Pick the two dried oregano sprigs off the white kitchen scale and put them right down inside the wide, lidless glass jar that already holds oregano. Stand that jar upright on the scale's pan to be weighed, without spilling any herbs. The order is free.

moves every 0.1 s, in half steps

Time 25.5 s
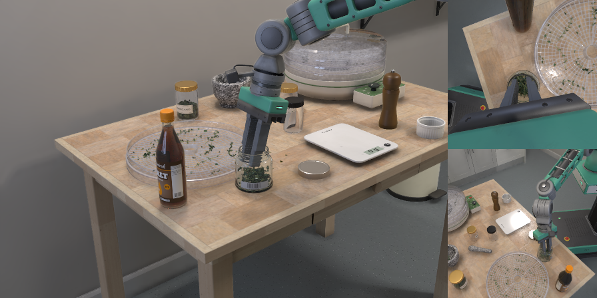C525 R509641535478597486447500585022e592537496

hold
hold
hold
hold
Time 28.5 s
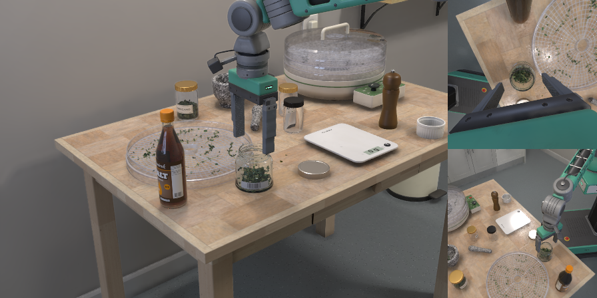C525 R511630536500600500447500585097e586535488

R499516502
R499534502
R501550503
R500550500
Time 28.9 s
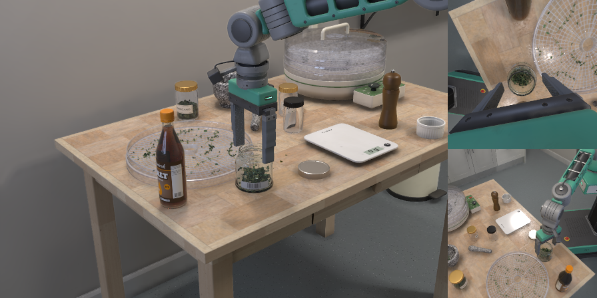C525 R511636536500600500447500585097e585538488

R500546500
R500538500
R500522500
hold
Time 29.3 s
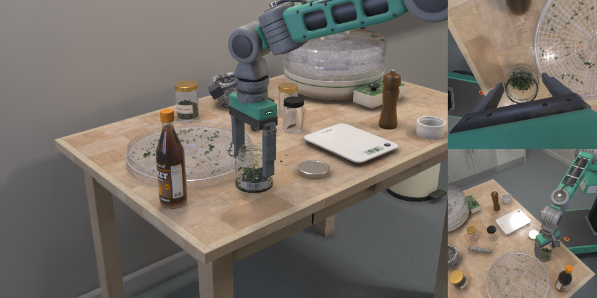C525 R511644536500600500447500585097e584543489

R500500500
R500500500500500500496
hold
hold
hold
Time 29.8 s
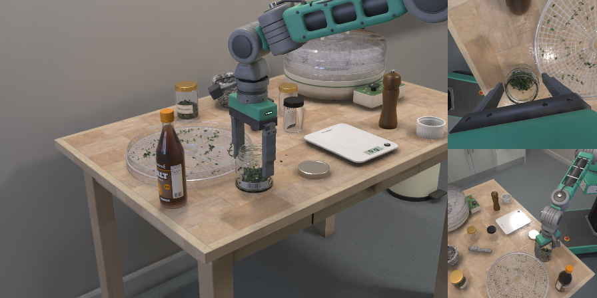C525 R511644536500600500447500585095e584543489

hold
R500500500500500500496
hold
R500500500500500500496
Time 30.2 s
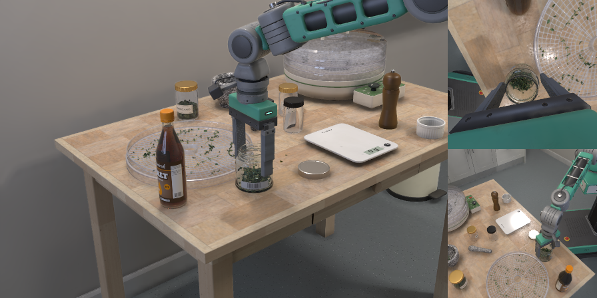C525 R511644536500600500447500585089e584543489

hold
R502500501500500500496
hold
R500500500500500500496
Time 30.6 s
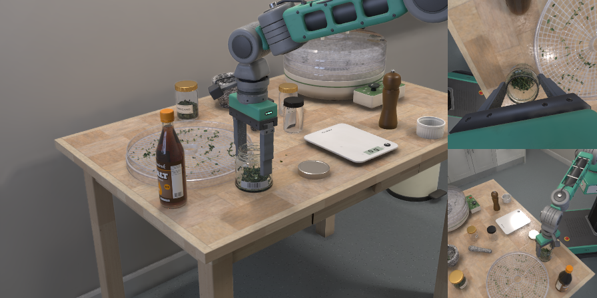C525 R511644536500600500447500585081e584543489

hold
hold
hold
hold
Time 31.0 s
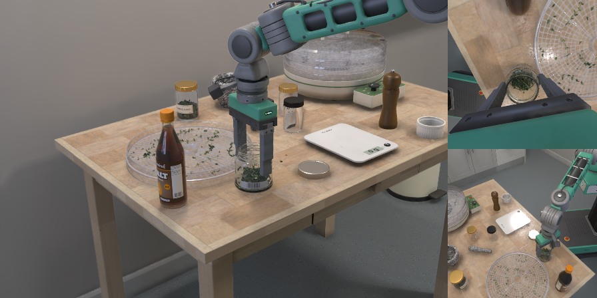C525 R511644536500600500447500585081e584543489

R505480504
R512460509
R527438525502502501500
R547436539500506500500
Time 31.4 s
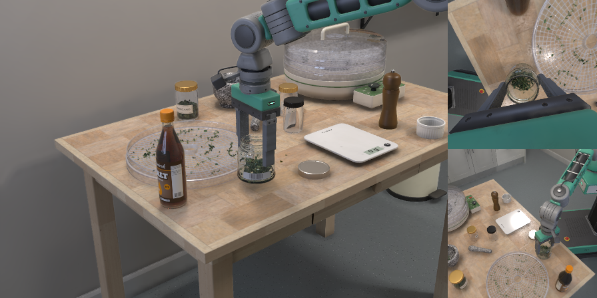C525 R512639537500600500447500585081e586537489

R566450557500508500500
R578474565500508500500
R583492569500510500500
R584496572500512500500
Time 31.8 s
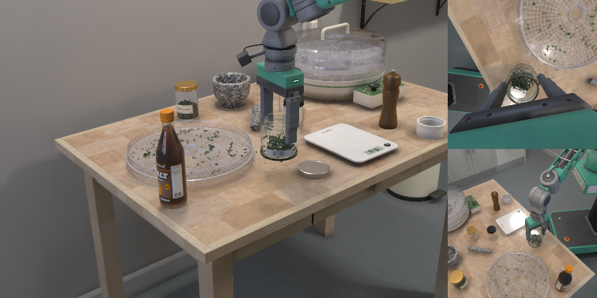C525 R528632550500600500452500588081e594528494

R584496572501512498500
R585498570501512498500
R584498572500512500500
R584498572500512500500
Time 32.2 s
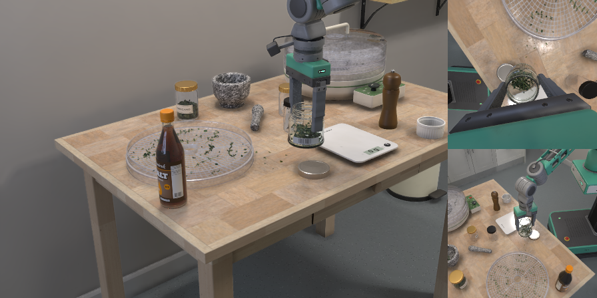C525 R545631565500600500460500592081e602526501

R585498570500512500500
R583498569501512498500
R580500566501510498500
R571504561500508500500
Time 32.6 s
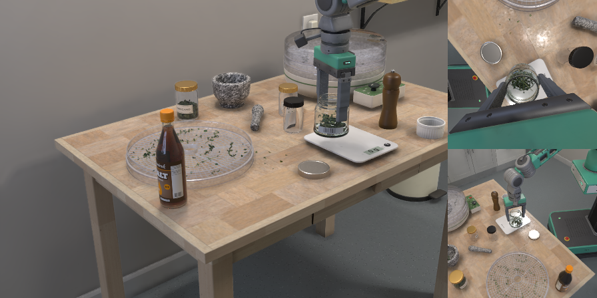C525 R562631578500600500467500594081e609528507

R555514548500506500500
R538524531500506500500
R518530515
R508526507
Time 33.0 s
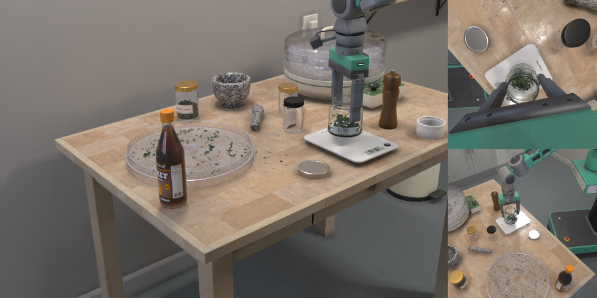C525 R570636586500600499471501596081e613532511

R503520503
R500514500
R500510500
R500508500
